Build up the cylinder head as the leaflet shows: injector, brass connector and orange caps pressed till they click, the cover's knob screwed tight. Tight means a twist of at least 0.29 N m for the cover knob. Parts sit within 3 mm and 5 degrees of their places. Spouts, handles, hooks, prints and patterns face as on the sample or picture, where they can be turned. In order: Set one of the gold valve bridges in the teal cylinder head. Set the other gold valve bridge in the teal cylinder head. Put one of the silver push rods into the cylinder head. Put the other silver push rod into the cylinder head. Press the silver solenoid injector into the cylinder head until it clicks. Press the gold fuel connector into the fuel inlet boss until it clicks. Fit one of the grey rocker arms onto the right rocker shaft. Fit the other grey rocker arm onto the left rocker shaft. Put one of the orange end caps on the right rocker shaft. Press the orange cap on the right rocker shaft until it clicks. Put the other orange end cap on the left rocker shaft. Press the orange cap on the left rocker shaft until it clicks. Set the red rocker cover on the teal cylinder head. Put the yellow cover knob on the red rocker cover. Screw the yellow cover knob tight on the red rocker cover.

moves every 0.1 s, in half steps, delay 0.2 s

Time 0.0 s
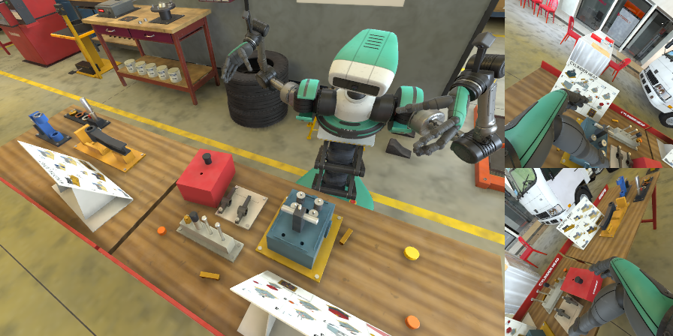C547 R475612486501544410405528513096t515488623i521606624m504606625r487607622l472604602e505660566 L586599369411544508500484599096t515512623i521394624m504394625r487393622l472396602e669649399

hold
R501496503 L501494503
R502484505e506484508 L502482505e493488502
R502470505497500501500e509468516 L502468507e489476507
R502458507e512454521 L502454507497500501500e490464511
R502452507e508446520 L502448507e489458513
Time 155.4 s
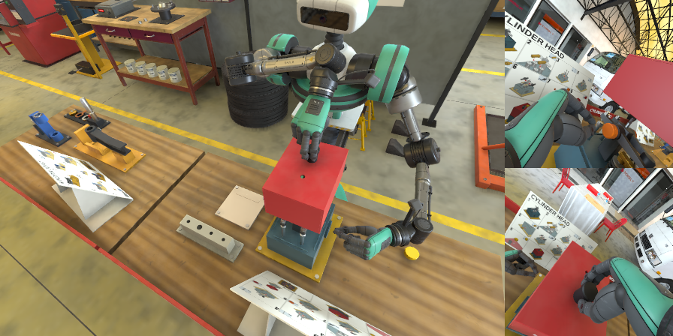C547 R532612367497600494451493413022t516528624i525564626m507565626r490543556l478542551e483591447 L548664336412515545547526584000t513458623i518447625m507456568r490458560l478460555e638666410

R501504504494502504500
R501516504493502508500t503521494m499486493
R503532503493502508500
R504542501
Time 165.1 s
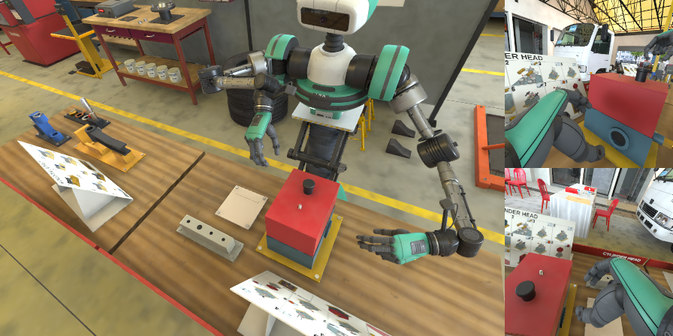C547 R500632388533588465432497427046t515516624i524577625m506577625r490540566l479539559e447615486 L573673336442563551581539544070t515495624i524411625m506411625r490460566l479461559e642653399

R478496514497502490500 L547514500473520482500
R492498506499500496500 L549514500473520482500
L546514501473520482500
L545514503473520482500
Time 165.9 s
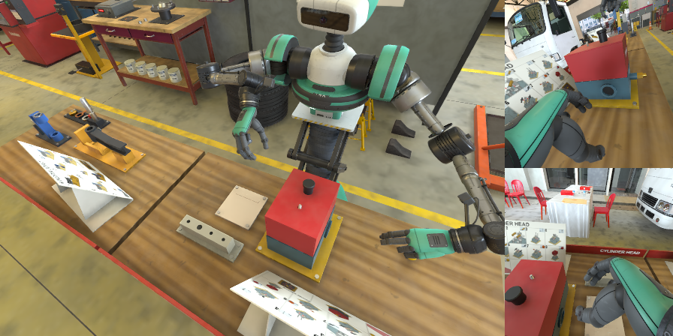C547 R495631392539584462430500429046t515516624i524577625m506577625r490540566l479539559e445617495 L594680335474592530597526503070t515495624i524411625m506411625r490460566l479461559e649646398

L547518504473520482500
L547516504472520484500
L545524503474518484500
L541534504476518485500
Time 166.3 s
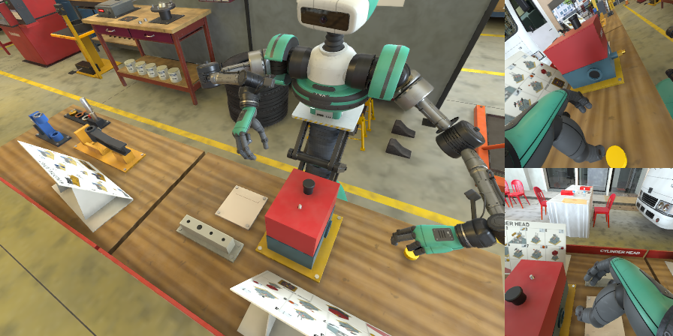C547 R495631392539584462430500429046t515516624i524577625m506577625r490540566l479539559e445616495 L605685335490599513598512485070t515495624i524411625m506411625r490460566l479461559e655642401

L531542502481514487500
L516540502
L506530500
L500514500500500500500
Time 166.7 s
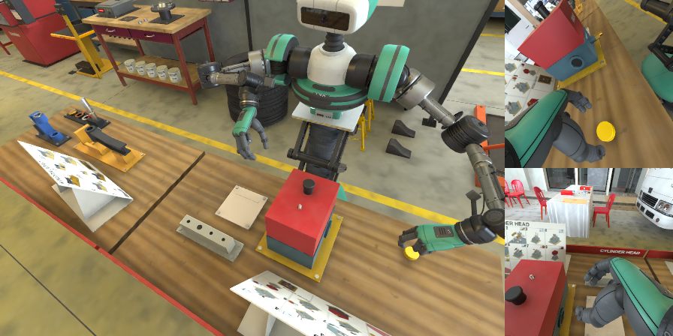C547 R495631392539584462430500429046t515516624i524577625m506577625r490540566l479539559e445616495 L612693335499600500597501475070t515495624i524411625m506411625r490460566l479461559e659642404

hold
hold
hold
L499526502t500494500i500505500m500506500
L499552502t500488500i500511500m500511500
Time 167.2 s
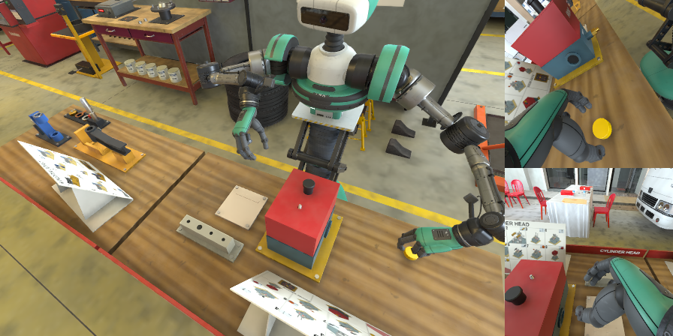C547 R495631392539584462430500429046t515516624i524577625m506577625r490540566l479539559e445616495 L612694335499600500597501475070t515495624i524411625m506411625r490460566l479461559e659642404

L501552503500502500500t500487500i500512500m500512500
L502534501t500488500i500512500m500512500
L500516500498500499500t500490500i500510500m500510500
Lt500498500i500502500m500501500r500500499
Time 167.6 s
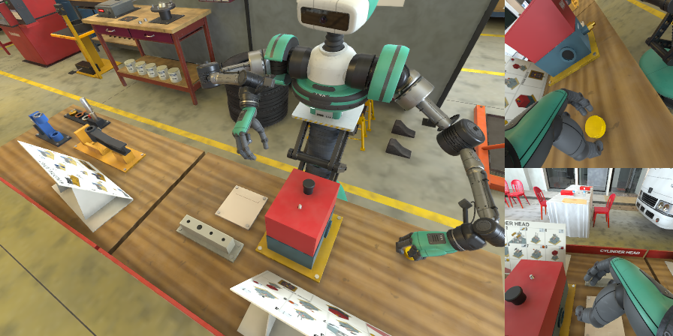C547 R495631391539584462430500429046t515516624i524577625m506577625r490540566l479539559e445616495 L612703335499600500596501474048t515484624i524422625m506422625r490460566l479461559e657646404

Lt500502500i500502500m500501500r499500500
Lt500498499i500503499m500502499
Lt501490499i500507499m500507499r500500498l500499498
Lt501483497i499509498m500509498r500500497l501500497
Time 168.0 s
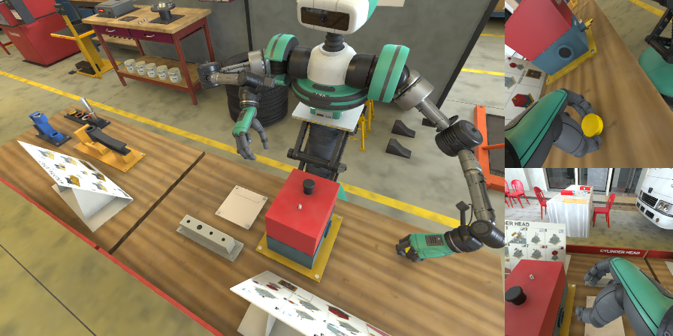C547 R495631392539584462430500429046t515516624i524577625m506577625r490540566l479539559e445616495 L612705335499600499597500474039t515480624i524427626m506426625r490460566l479461559e657646405

Lt501487498i499507499m500506499l501499497
Lt501486497i499509498m500508498r500500497l501499497
L500496500t501485497r500500497
L500480500l500500498
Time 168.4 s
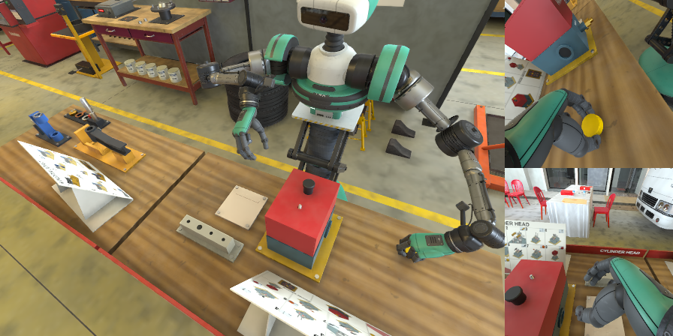C547 R495631392539584462430500429046t515516624i524577625m506577625r490540566l479539559e445616495 L612705335499600499597500474034t515478624i524429625m506429625r490460563l479461557e657646405

L496462501r500500497l500500498
L477444505t501484496l500500498
L457432508t501483496i499509498r500499497l500499498
L437428511l500499498e500484489
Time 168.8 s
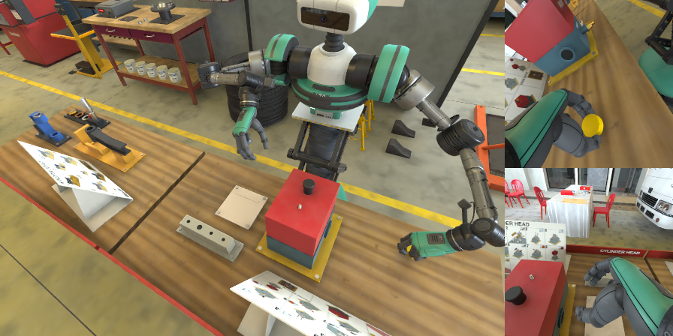C547 R495631391539584462430500429046t515516624i524577625m506577625r490540566l479539559e445616495 L612701335500600499597500474034t515479624i524430625m507430625r490460560l479460554e658645405

L423428513
L418426516502502501500r500499498l500499498
L417426517
L416426515
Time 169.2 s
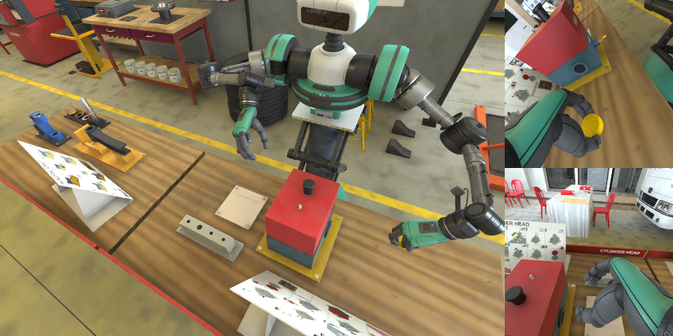C547 R495631392539584462430500429046t515516624i524577625m506577625r490540566l479539559e445617495 L597684338500600499596500474033t515478624i524430625m507430625r490459558l478459552e656642401

L416428515499502502500r500498499
L418428516
L418428516
L416428515
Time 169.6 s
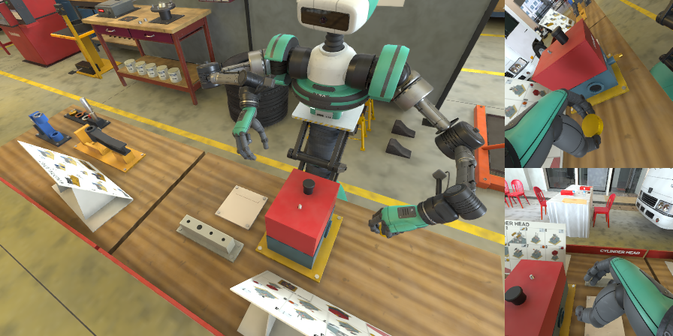C547 R495631392539584462430500429046t515516624i524577625m506577625r490540566l479539559e445617495 L580668341499600499596500472033t515478624i524430625m507430625r490458556l478458550e648642395

L416428517500502500500
L414430516
L414434516
L411438517
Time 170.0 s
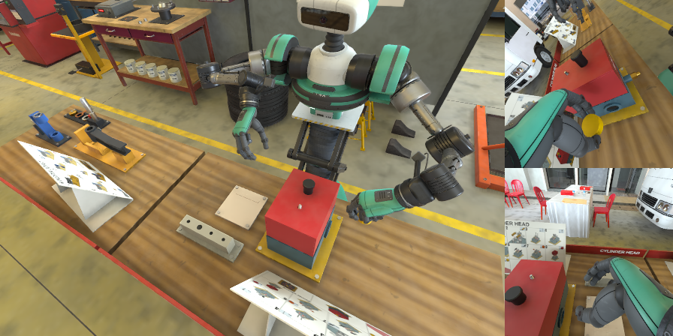C547 R495631392539584462430500429046t515516624i524577625m506577625r490540566l479539559e445617495 L562653345500600500596500471033t515478624i524430625m507430625r490457556l478458550e634639388

L407442516500502500500
L402452518
L400466520
L404486519499502502500
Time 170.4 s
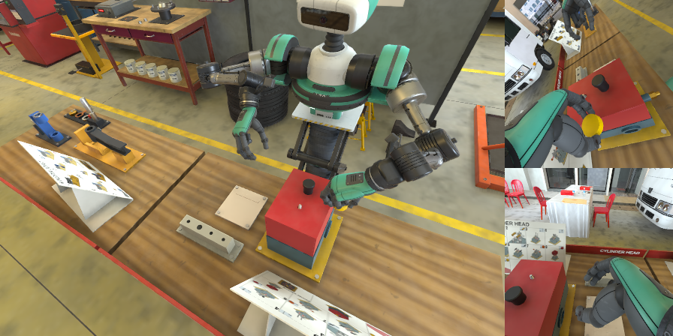C547 R495631392539584462430500429046t515516624i524577625m506577625r490540566l479539559e445617495 L542640348500600500595500470033t515478624i524430625m507430625r490457556l478458550e617634383

L414502516
L444518510
L475526506e493506502
L496520501
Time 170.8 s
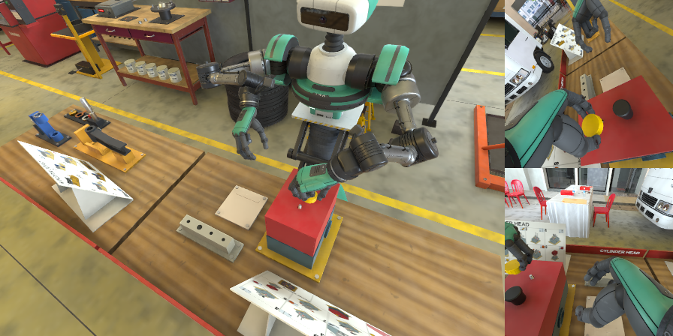C547 R494631392539584462430500429046t515516624i524577625m506577625r490540566l479539559e445617495 L523639352500600500595500469033t515478624i524430625m507430625r490457556l478458550e604631383

hold
L502500501
hold
L499500502498500499500
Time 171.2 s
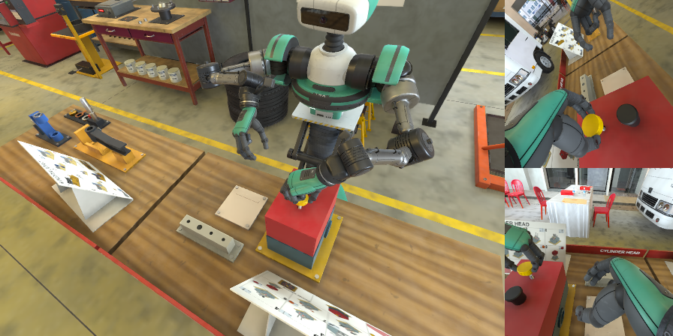C547 R495631391539584462430500429046t515516624i524577625m506577625r490540566l479539559e445617495 L521642352499600500595500469033t515478624i524430625m507430625r490457556l478458550e605632383

L499510502496500501500t502484496m499508497
L499520504495500502500
L501522503496500501500
L502516501
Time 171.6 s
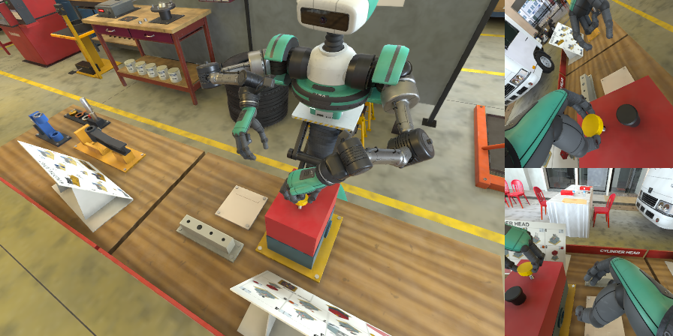C547 R494631392539584462430500429046t515516624i524577625m506577625r490540566l479539559e445617495 L521643353499600498595500469033t515478624i524430625m506430625r490457556l478458550e606634383

L499512502
L499512502
hold
hold
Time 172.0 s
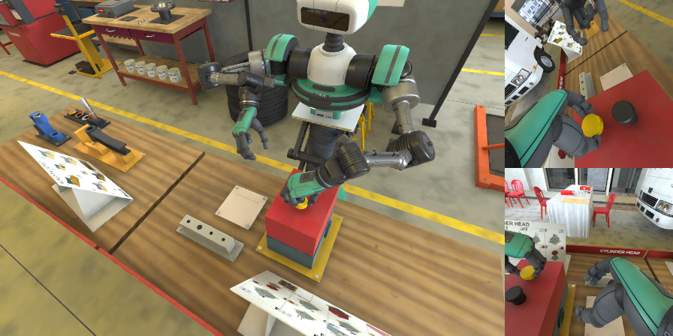C547 R495631392539584462430500429046t515516624i524577625m506577625r490540566l479539559e445617495 L521647353499600496595500469033t515478624i524430625m506430625r490457556l478458550e607635384

L500500500
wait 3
Lt501485497i499507499m500506498
Lt500494499i499503499m500503499
Lt500501500i500499500m500499500
Li500499500m500499500
Lt500502500i500498500m500498500
Lt500502500i500498500m500498500
Lt500504500i500496500m500496500
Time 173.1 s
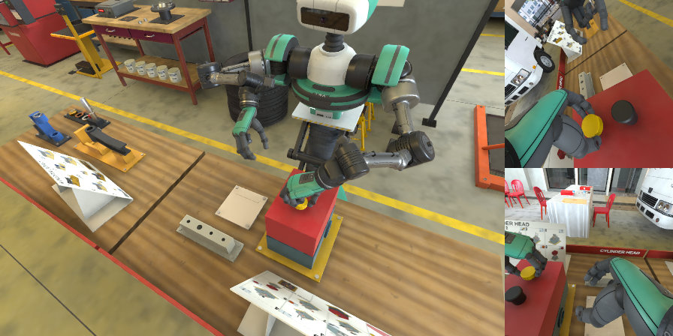C547 R495631392539584462430500429046t515516624i524577625m506577625r490540566l479539559e445617495 L521647353499600496595500469038t515481624i524428625m506428625r490457556l478458550e607635384

hold
Lt500501500i500497500m500497500r500501502l500501501
Li500498500m500498500r500502506l501502505
Lr500502505l500502504
Lm500499500r500500505l501502506
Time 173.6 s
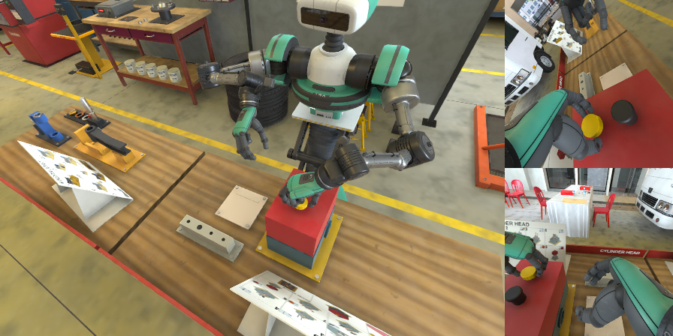C547 R495631392539584462430500429046t515516624i524577625m506577625r490540566l479539559e445617495 L521647353499600496595500469045t515484624i524424625m506424625r490458558l478459552e607635384

Lr500501505
Lr500501505l501500504
Ll500500502
L500500500l500500502
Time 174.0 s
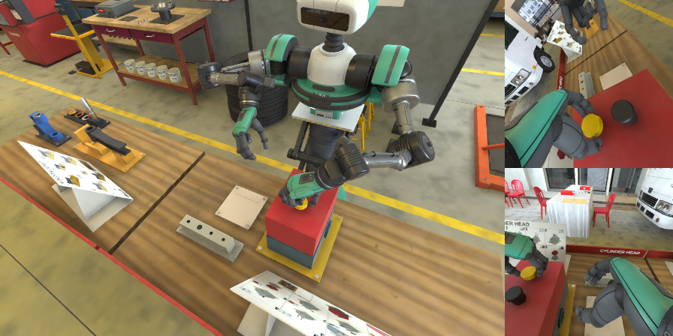C547 R495631392539584462430500429046t515516624i524577625m506577625r490540566l479539559e445617495 L521647353499600496595500469045t515483624i524423625m506423625r490460564l479461558e607635384

L498498482504500499500
L496498463506500500500
L508496458506500500500
L526498469
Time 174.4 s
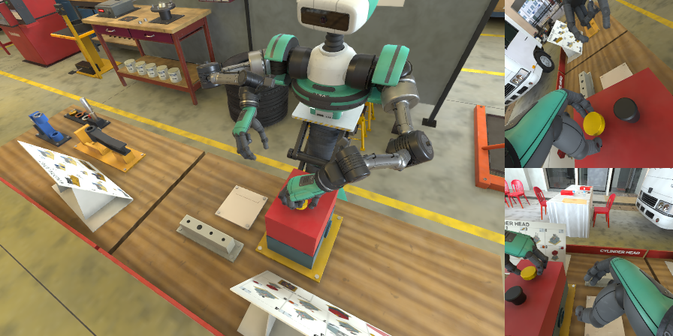C547 R495631392539584462430500429046t515516624i524577625m506577625r490540566l479539559e445617495 L521647349499600499595500469045t515483624i524423625m506423625r490460566l479461560e604633384

L528500499
L519500530
L517500548i500509500
L519500553i501512500
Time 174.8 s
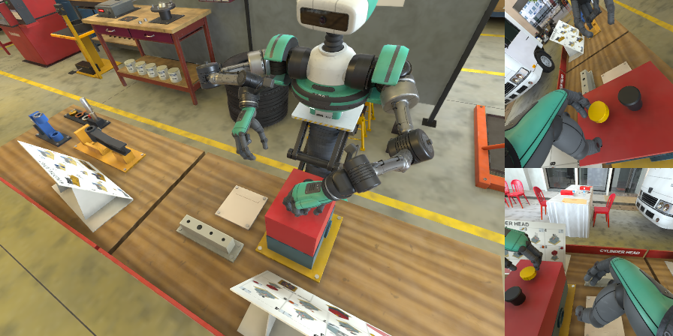C547 R494631391539584462430500429046t515516624i524577625m506577625r490540566l479539559e445617495 L524647347499600500595501470049t515483624i523415625m506423625r490460566l479461560e605633383

L492502552i500513499
L454502547i500510499m501509499
L448500515i500501500m501506500
L469500474i500496500m500501500
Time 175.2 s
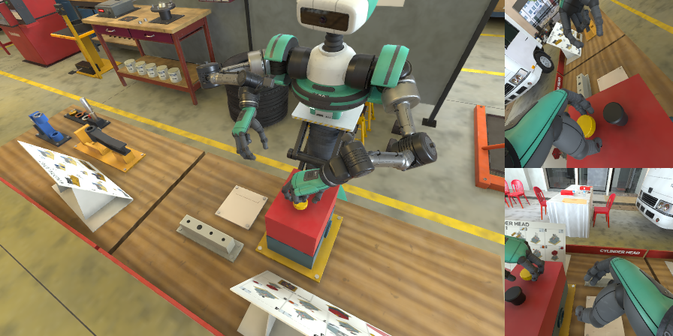C547 R495631392539584462430500429046t515516624i524577625m506577625r490540566l479539559e445617495 L521647358499600500595501470044t515483624i524427625m506423625r490460566l479461560e607637385

L481500451t498499500
L482500443t491495500i500497500m500499500
L510500446t490489499
L553502457t493488499
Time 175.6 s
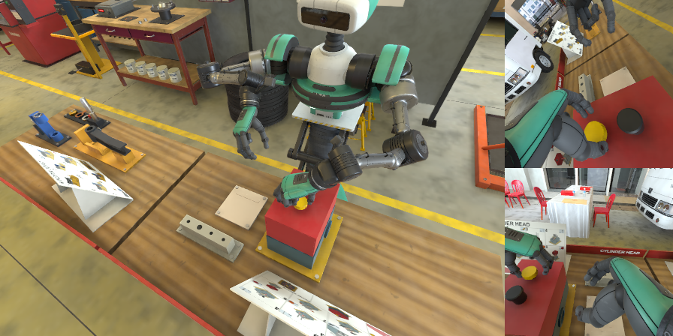C547 R495631392539584462430500429046t515516624i524577625m506577625r490540566l479539559e445617495 L517647351500600501595501470053t519492625i524423625m506424625r490460566l479461560e600632384

L558500491t499497499
L534498529t502501500
L520498552i501504500
L519500555i501510500e537518503
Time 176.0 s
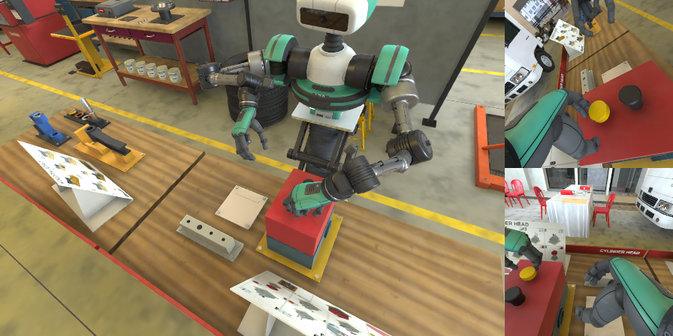C547 R494631391539584462430500429046t515516624i524577625m506577625r490540566l479539559e445617495 L524647348499600500595501470048t513482624i522414625m506423625r490460566l479461560e606634384

L490500554i501512500
L452500545i500509500m501509499
L447500513i500501500
L469500474i500498500m500501500
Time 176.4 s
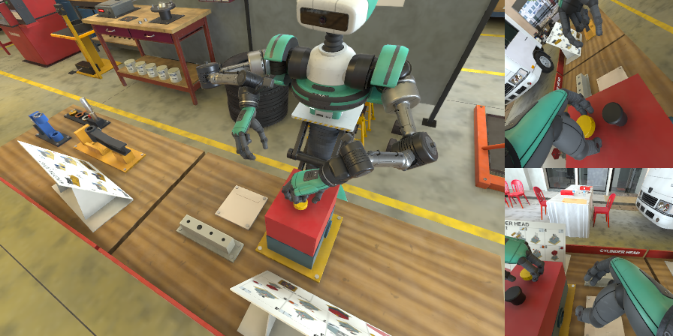C547 R495631392539584462430500429046t515516624i524577625m506577625r490540566l479539559e445617495 L521647358499600500595501469044t515483624i524425625m506423625r490460566l479461560e608637384

L481500451m500499500
L481500445t492495500i500498500
L510500446t490489500
L553502457t493487500
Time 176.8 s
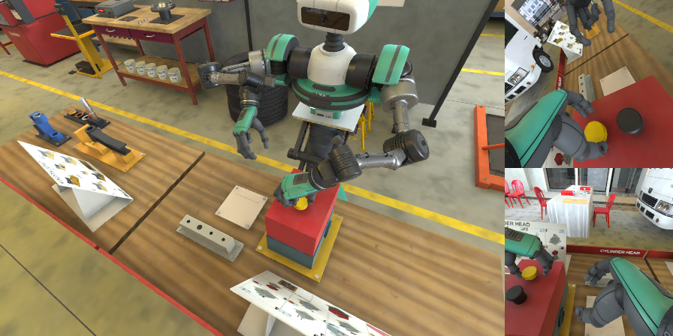C547 R495631392539584462430500429046t515516624i524577625m506577625r490540566l479539559e445617495 L517647351500600501595501470054t518492624i524423625m506423625r490460566l479461560e600632384

L559500489t498495500
L534498529t502500500
L520500552t503502500
L519500555t502502500i501511500
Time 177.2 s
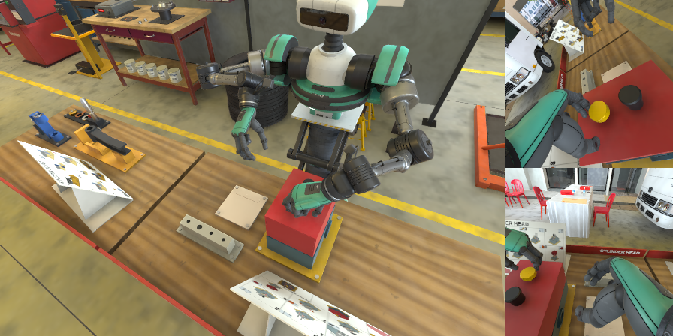C547 R494631391539584462430500429046t515516624i524577625m506577625r490540566l479539559e445617495 L524647348499600500595501470048t513481624i522414626m506423625r490460566l479461560e606634383

L490500552i501513499
L452500547i500509499m501509499
L446500515i500501500m500506499
L467500473i500497500m500501500
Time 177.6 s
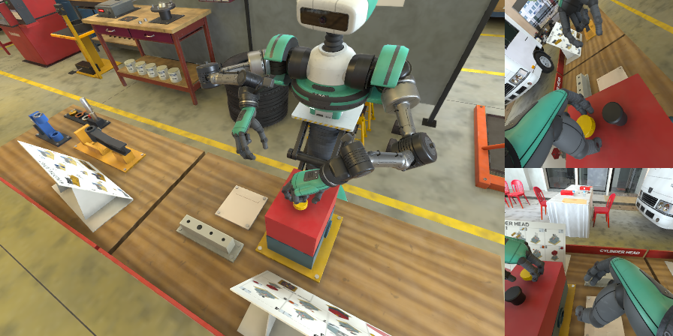C547 R495631392539584462430500429046t515516624i524577625m506577625r490540566l479539559e445617495 L521647358499600500595501470044t515483624i524426625m506422625r490460566l479461560e607637385

L479500450
L482500443t491495499i500498500
L512500447t490489499
L553502457t493488499
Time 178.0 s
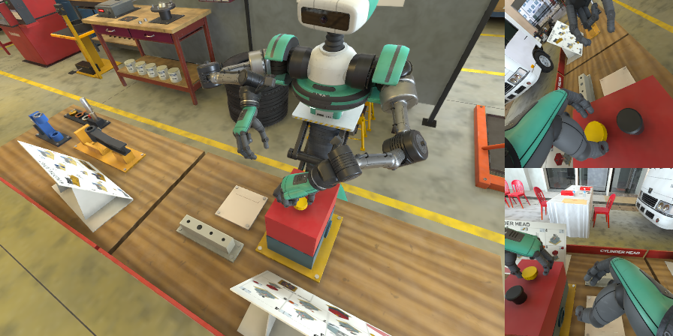C547 R495631392539584462430500429046t515516624i524577625m506577625r490540566l479539559e445617495 L517647351500600501595501470054t518492625i524423625m506423625r490460566l479461560e600633384

L559500489t499496500
L535498527t501500500e544516501
L518498551t503502501
L518500557i501511500
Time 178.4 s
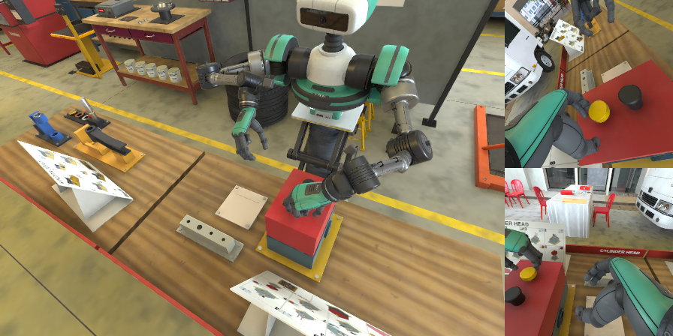C547 R494631391539584462430500429046t515516624i524577625m506577625r490540566l479539559e445617495 L524648347499600500595501470048t513481624i522414625m506423625r490460566l479461560e607634383

L490500554i501513499
L452500547i500509499m501509499
L447500513i500501500
L469500474i500497501m500501500
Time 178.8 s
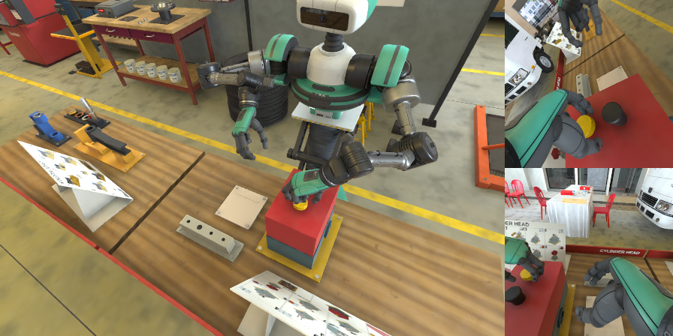C547 R495631392539584462430500429046t515516624i524577625m506577625r490540566l479539559e445617495 L523648357499600500595501470045t515483625i523425625m506421625r490460566l479461560e610637384

L481500451
L482500443t491495499m500499500
L510500446t490489499
L553502457t492487499
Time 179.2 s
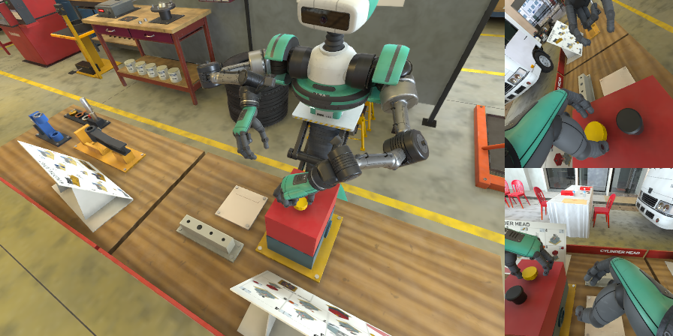C547 R495631392539584462430500429046t515516624i524577625m506577625r490540566l479539559e445617495 L517648352500600501595500470055t522493625i524424626m506424625r490460566l479461560e602634384

L559500489t498496500
L534498529t501500500
L518498551t502502500
L519500555t502502500i501511499
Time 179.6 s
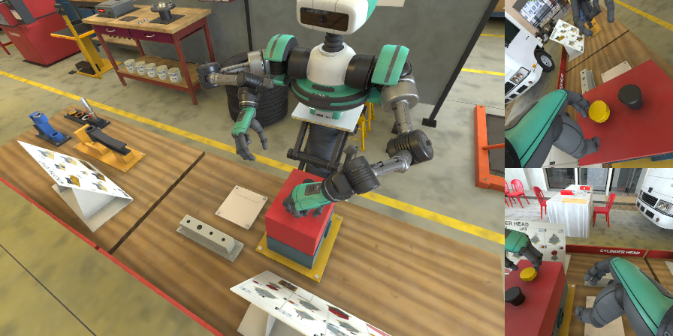C547 R494631391539584462430500429046t515516624i524577625m506577625r490540566l479539559e445617495 L524648346499600500595501470047t512481624i522416626m506423625r490460566l479461560e605633383

L490500552i501513499
L452500547i501509499m501509499
L446500515i501501500m500506499
L469500474i500497500m500501500
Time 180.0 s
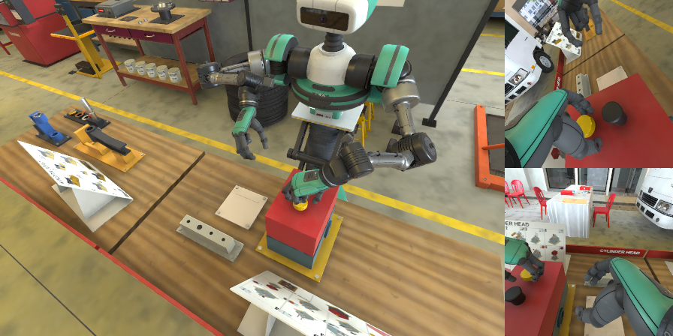C547 R495631392539584462430500429046t515516624i524577625m506577625r490540566l479539559e445617495 L521648358499600500595501470044t515483624i524426625m506422625r490460566l479461560e607638385

L482498449
L482500443t492495499
L510502448t490489499
L553500457t493488499
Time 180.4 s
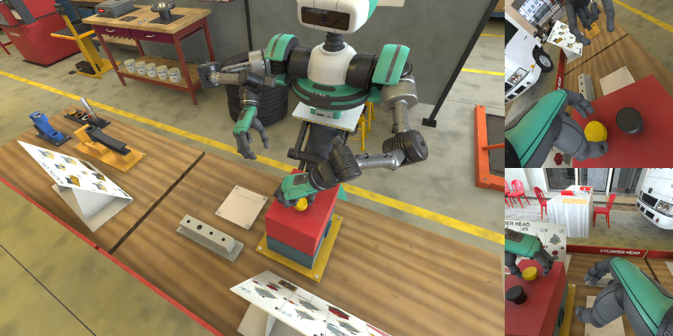C547 R495631392539584462430500429046t515516624i524577625m506577625r490540566l479539559e445617495 L517648352500600501595500470054t520493625i524424625m506424625r490460566l479461560e602635384

L559500489t499496500e553508495
L535498527t502501500
L518500551
L517500555i501511500
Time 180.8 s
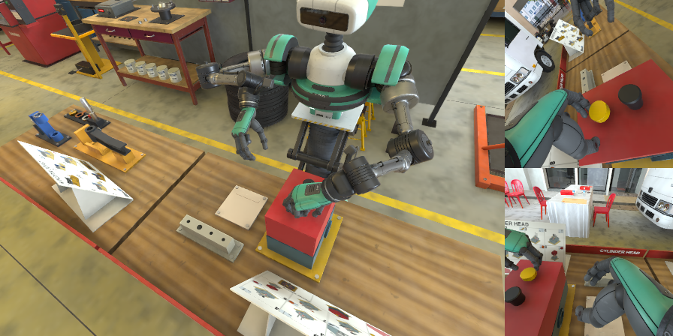C547 R494631391539584462430500429046t515516624i524577625m506577625r490540566l479539559e445617495 L524648346499600500595501470046t513481624i522416625m506423625r490460566l479461560e605633383

L490500554i501513500
L454500547t500500501i500509500m501509499
L448500515i500501500
L469500474i500497500m500501500
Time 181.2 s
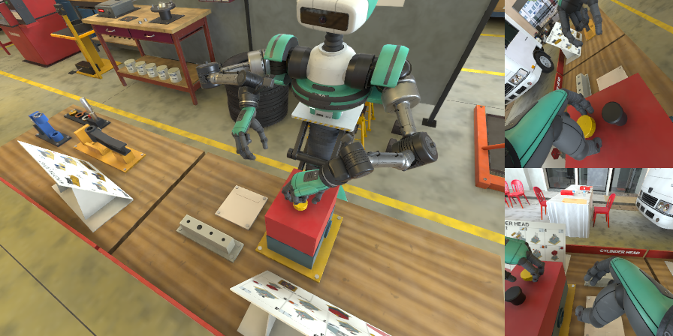C547 R495631392539584462430500429046t515516624i524577625m506577625r490540566l479539559e445617495 L521648358499600500595501470044t515483624i524426625m506422625r490460566l479461560e608637385

L479500450m500499500
L480502444t492495499i500498500
L496502463t490489499
L522502491t493487499
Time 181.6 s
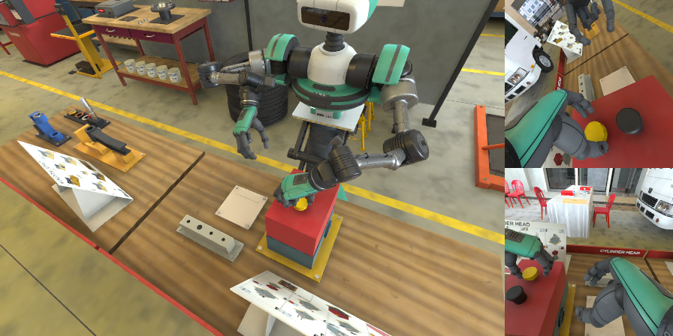C547 R495631392539584462430500429046t515516624i524577625m506577625r490540566l479539559e445616495 L517648352500600501595500470055t521494625i524423625m506423625r490460566l479461560e602634384

L533500514t497492499
L529498525t501499500
L516498521t503502500
L505498510t503503501
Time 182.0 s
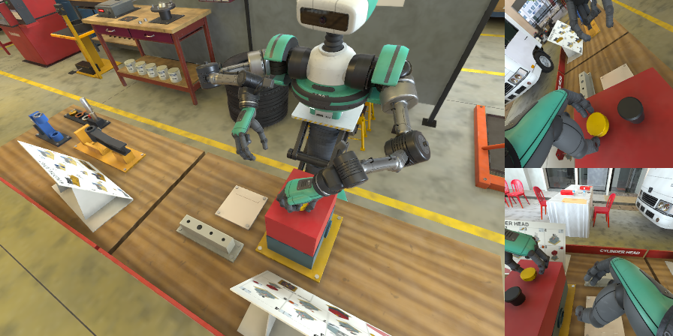C547 R494631391539584462430500429046t515516624i524577625m506577625r490540566l479539559e445617495 L520648351499600500595501469042t512480624i524423625m506423625r490460566l479461560e604634384

R498500499
hold
hold
L502498501500496500500
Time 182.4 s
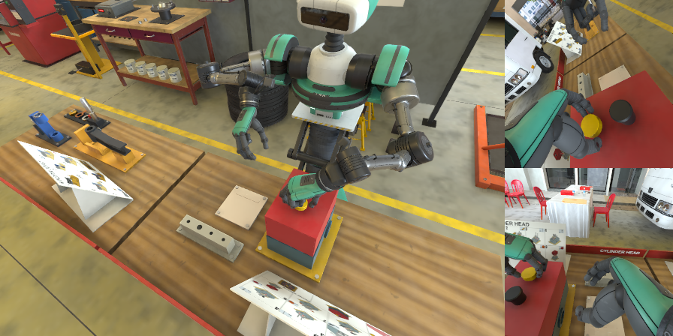C547 R494631391539584462430500429046t515516624i524577625m506577625r490540566l479539559e445616495 L522648353499600500595501469045t515483625i524423625m506423625r490460566l479461560e606636384

L500500500500492500500
L500500500500484500500
L500500500498478499500
L500500500498472499500
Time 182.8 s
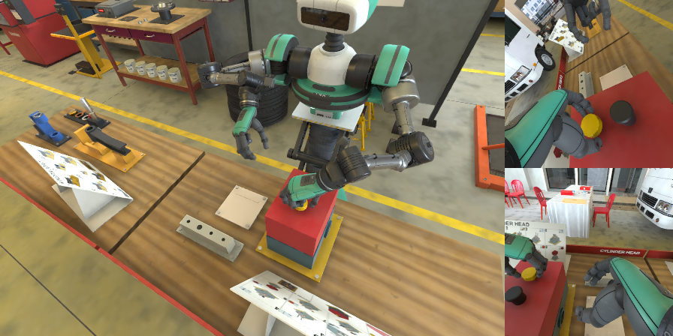C547 R495631392539584462430500429046t515516624i524577625m506577625r490540566l479539559e445616495 L522648353499600500597501475045t515483625i524423625m506423625r490460566l479461560e607636384

L500500500500470500500
L500500500500472500500
L500498500499474502500
L500500500500480500500
